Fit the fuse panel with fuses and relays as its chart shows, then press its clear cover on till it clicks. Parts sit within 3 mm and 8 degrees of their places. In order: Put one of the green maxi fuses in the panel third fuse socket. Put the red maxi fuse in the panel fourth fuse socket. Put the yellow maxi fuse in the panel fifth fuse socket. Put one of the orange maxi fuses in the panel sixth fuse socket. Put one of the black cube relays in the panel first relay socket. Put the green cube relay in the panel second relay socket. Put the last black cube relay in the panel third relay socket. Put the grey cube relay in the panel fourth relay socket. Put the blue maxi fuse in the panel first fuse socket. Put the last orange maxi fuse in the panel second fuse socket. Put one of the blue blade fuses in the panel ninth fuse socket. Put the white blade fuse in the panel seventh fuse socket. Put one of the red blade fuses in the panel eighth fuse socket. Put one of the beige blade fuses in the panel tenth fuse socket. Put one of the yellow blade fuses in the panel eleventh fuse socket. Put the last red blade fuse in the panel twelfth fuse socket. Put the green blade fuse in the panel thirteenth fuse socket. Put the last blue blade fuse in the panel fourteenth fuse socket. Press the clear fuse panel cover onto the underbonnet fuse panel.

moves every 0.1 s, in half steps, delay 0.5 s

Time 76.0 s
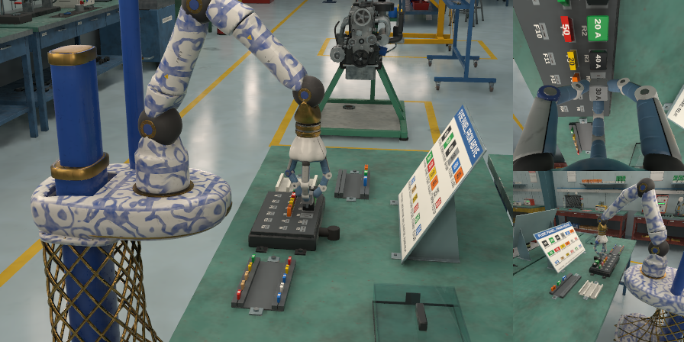C519 R529658660500600501576501435026t500478646i520511646m484509645e469544680

hold
hold
R500506498
R499512496t500508497i492491496m502500500
R499514496
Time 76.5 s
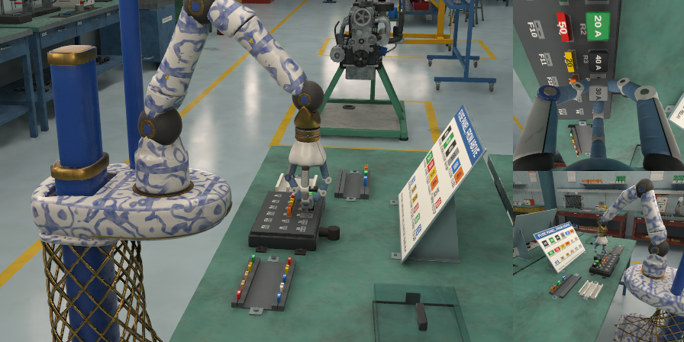C519 R529659660500600500576500435027t500477646i520511646m483509645e469545679

R499510496i492490495m502499499
R498508498
R500508500t500509497i491490495
R500506500t500509496
R500504500t500510496i490489494m503498499
Ri489489494
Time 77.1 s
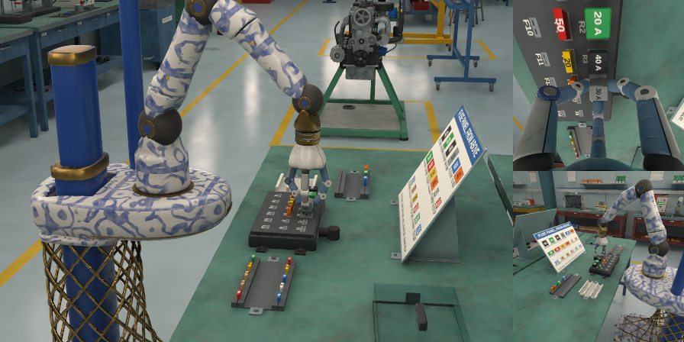C519 R529662660500600500576500435027t500478646i520511646m483510645e471546678

hold
R500504500t500513494i486486491m507495497
R500510500t501521490i477481484m517489490
R500518500t501525486i472479479m522487486
R498524498m521488487
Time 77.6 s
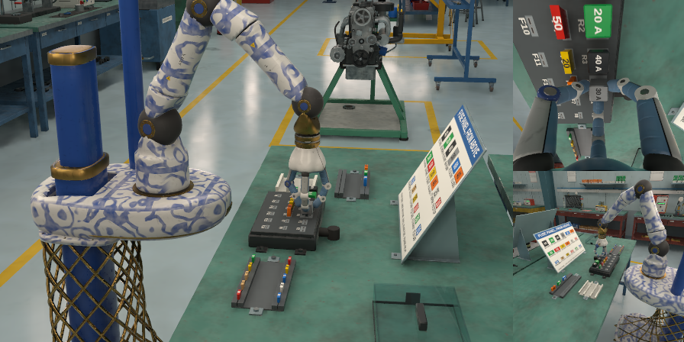C519 R529663660500600500576500435026t500478646i520511645m484509645e471546678

R498528498m519489488
R500524500t500523488i471484482m523487484
hold
R500518500
hold
